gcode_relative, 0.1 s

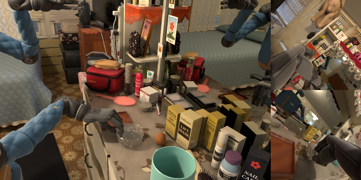R 602 -251 858, 49 -29 -82, 71 -41 57, 0, tips 17 41 123, 25 58 124, 6 55 124, -14 65 120. L 512 121 1289, 68 -73 0, -73 -68 3, 96, tips 17 13 122, 29 -106 124, 6 -107 125, -18 -107 121. Camera 412 -878 1369, 34 82 -45, 93 -36 4

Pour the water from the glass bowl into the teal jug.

T1 G91 G1 X-0.1 Y-0.1 Z5.7
